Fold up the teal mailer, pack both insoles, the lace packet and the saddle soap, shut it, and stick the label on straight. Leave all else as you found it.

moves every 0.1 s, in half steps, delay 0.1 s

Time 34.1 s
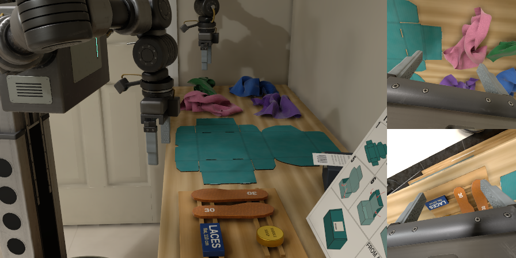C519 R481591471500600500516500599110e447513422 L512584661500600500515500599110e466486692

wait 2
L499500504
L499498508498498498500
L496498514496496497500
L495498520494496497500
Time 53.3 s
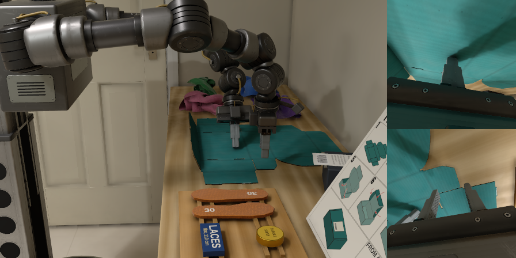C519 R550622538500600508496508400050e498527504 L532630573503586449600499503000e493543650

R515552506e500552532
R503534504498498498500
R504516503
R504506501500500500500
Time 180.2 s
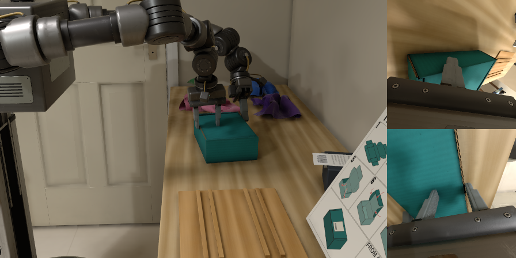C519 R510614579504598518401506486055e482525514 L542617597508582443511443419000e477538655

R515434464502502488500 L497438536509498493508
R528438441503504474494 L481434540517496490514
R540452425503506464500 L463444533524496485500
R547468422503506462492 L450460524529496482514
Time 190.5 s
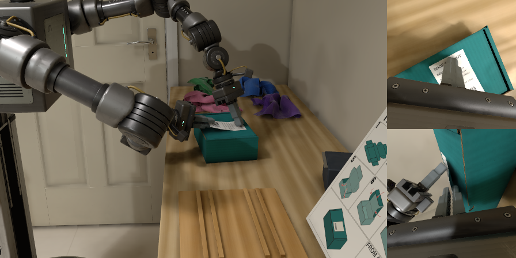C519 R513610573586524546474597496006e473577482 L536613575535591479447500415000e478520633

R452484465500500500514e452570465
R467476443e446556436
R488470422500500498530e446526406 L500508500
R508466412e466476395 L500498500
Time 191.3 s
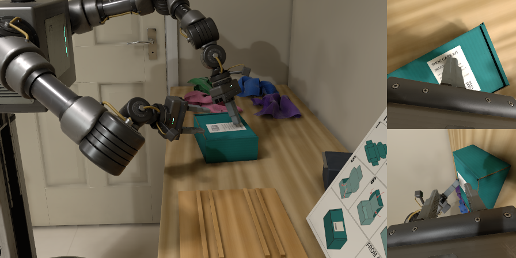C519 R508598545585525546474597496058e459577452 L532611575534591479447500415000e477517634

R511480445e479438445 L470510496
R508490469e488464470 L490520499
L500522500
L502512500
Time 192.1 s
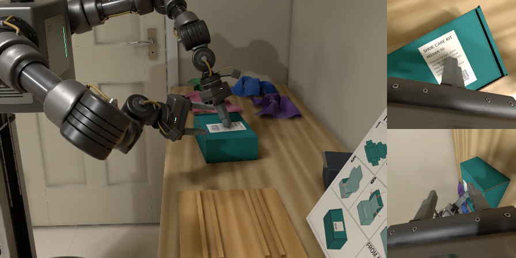C519 R510595535585524546474597496060e455564440 L526613574535591479447500415000e477517636

L444488493
L448500493
L472512496
L492520499
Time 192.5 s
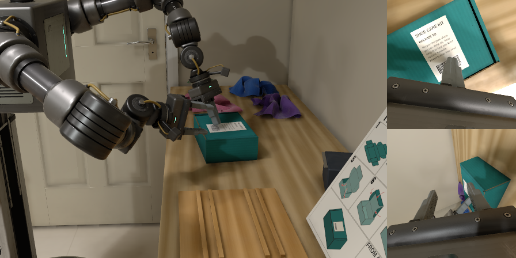C519 R510594536585524546475597496060e455564440 L517611573535591479447500415000e476514637

L500520500
L500512500
hold
hold
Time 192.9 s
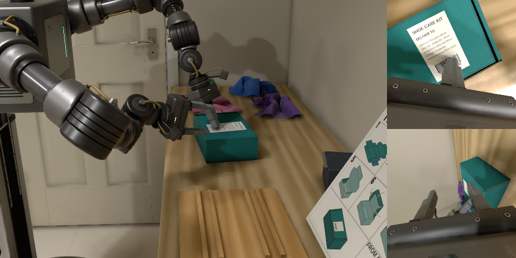C519 R510594536585524546475597496060e455564440 L517613573535591479448500415000e477516637

hold
L500484502
L499458510498496502511e490464513
L497444538496484503500
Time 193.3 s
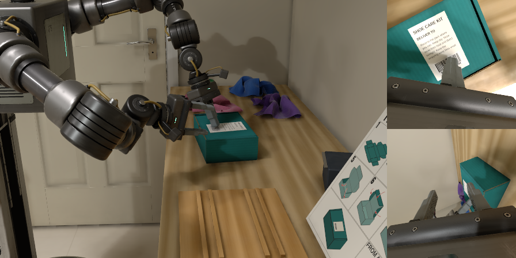C519 R510595536585525546474597496060e455564440 L517611573535591479448500415000e476515637

L491450569493472507521
L490462587491464509500
L494470592489462509519
L494474590491462507500e474480577
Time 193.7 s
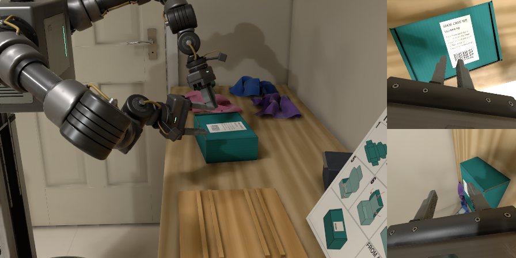C519 R510594536585524546475597496060e455564440 L515601587535592481467493406028e473508649

L490474587491462507510e470480571
L490472587491462509500e468482570
L490474589491464509510
L492474592491462509500
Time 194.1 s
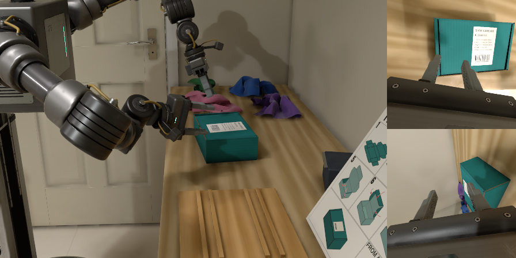C519 R510594535585524546474597496060e455564440 L514596606535592484495485401049e467504665

L490476587491464509508
L492476578493466507500
L494482562495472505500
L497490536497484504500
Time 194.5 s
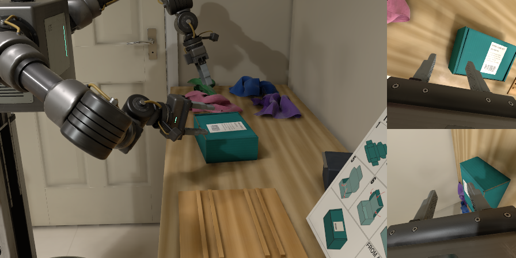C519 R510594536585524546474597496060e455564440 L512591624533593487521479404060e459502680

hold
hold
L500500498500500500500
hold
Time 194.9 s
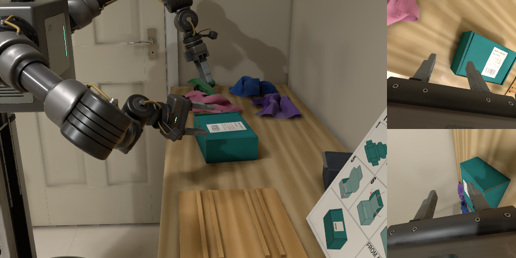C519 R510595536585524546474597496060e455564440 L512590627533594487525479406060e457502683

hold
hold
hold
hold
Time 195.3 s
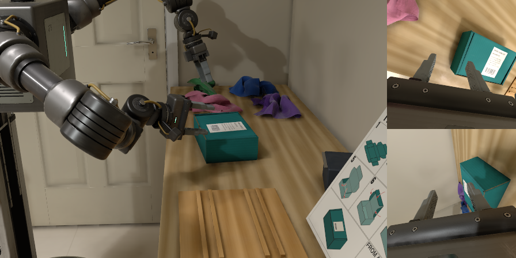C519 R510594536585524546474597496060e455564440 L511590627533594487525478406060e457502683

hold
hold
hold
hold
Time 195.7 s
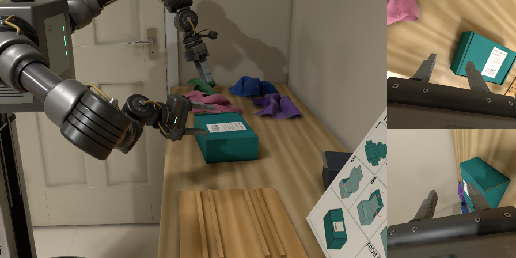C519 R510594536585524546474597496060e455564440 L511590626533594487525478406060e457502683

done
